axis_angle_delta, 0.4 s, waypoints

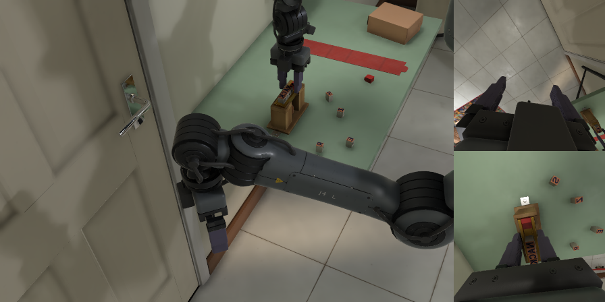R 233 -506 904, 0 0 -100, -71 71 0, 34. L 563 -14 1054, 0 0 -100, 0 -100 0, 94. Base. Camera 616 544 1806, -12 -69 -72, -96 26 -9

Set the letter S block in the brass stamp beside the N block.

right position: -3.7 -0.4 3.9; rotation: -0.01 -0.01 -1.00 11.6
left position: 0.0 0.0 0.0
base: 0.0 0.0 0.0
